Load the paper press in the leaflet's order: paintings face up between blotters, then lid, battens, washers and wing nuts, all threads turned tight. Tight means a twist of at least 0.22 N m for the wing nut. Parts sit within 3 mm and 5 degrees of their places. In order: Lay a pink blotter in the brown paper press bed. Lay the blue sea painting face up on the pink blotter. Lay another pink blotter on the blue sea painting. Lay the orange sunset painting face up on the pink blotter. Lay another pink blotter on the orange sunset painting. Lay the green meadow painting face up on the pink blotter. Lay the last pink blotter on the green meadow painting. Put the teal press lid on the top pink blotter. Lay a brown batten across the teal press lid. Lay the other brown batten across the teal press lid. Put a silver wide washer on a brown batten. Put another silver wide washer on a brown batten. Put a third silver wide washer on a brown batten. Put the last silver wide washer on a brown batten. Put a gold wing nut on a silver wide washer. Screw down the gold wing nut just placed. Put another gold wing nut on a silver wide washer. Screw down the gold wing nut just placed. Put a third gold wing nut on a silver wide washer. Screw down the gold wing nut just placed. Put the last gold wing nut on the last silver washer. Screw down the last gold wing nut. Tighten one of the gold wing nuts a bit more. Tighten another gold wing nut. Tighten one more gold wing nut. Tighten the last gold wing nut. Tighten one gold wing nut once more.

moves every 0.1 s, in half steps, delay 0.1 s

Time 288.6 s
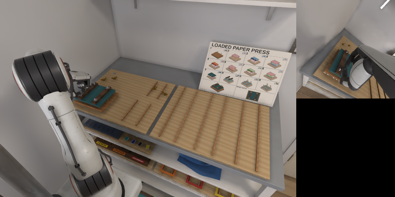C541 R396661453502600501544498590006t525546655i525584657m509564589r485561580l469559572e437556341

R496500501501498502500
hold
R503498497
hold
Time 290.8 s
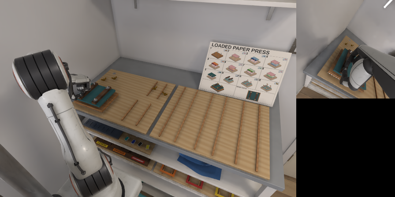C541 R394666454501600502543498590006t525546655i526583657m509564589r485561580l469559573e435557343

hold
hold
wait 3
Ri501491496
Rt501505498i501496498
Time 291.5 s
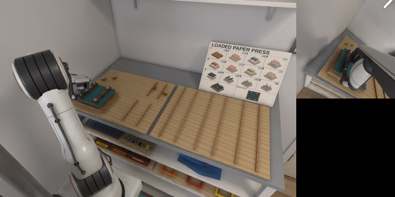C541 R394666454501600502543498590006t525546655i526583657m509564589r485561580l469559573e435557343

Rt500499500i501500500l500500501
Ri500501500l500500501
Rt500498500i500502500l501500500
Rt500497500i499505500m500499503r500499502l501499501
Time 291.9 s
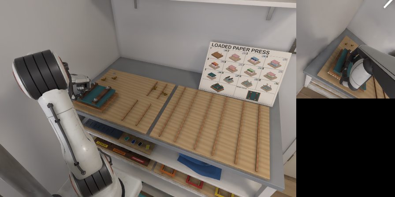C541 R394666454501600502543498590007t525545655i526584657m509564589r485561580l468559573e435557343

Rt500499500m500499508r500500505l500500504
Rt500501500m500498510r500497508l501498507
Rm499499510r500499504l501499504
Rm499500507r501496506l502497505
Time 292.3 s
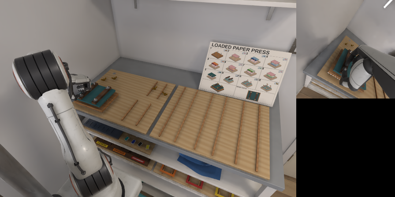C541 R394666454501600502543498590009t525545655i525588657m509561599r486559587l469557579e435557343

Rm500500503r500498505l501498504
Ri500499500m500500503
Rr500501502l500500502
Rt500499500i500500499r500501502
R503486500t499496500i499504499
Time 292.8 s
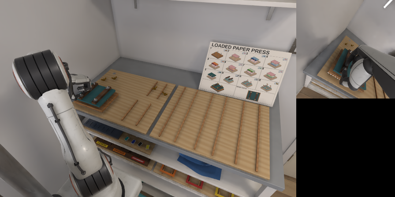C541 R394666454501600502543497590008t525545655i525588657m509561605r486557592l469555583e435557343

R505468503i499504500r500500501
R520460523500496500500t500497500l501500501
R541468550498490501500
R557484572498488501500
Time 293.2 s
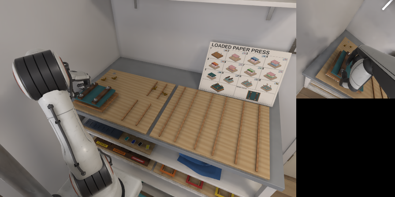C541 R395661457501600502541497591014t524541655i524592657m509561605r486557594l470555584e436556342

R563498581500486500500
R561508585502486499500
R559510589503486500500
R552510593503488500500
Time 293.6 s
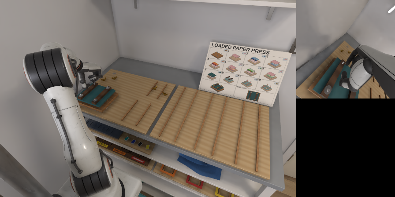C541 R408660474501600501531499595015t524541655i524592657m509561605r486557594l470555585e437559350

R547510597503488500500
R543510598503488500500
R541508599503490500500
R537508600504490502500
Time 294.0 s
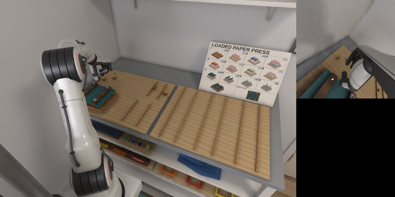C541 R418662495501600500522500598015t524541655i524592657m509561605r486557594l470555585e438565366

R534508603506490500500
R533512601504492499500
R530516598503492500500
R527530588504492502500
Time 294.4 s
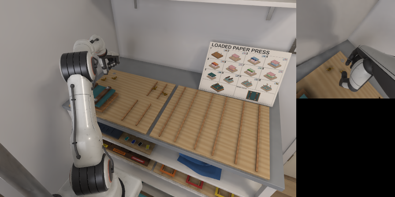C541 R425664518501600500515500599015t524541655i524592657m509561605r486557594l470555585e440578384

R524548570504494502500
R514550543506496500500
R506540519
R501524504
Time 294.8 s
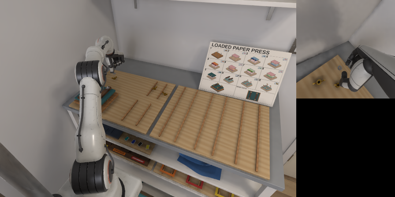C541 R430674533500600500509500600015t524541655i524592657m509561605r486557594l470555585e442593397

hold
R500500497
R500498497500500500500
hold
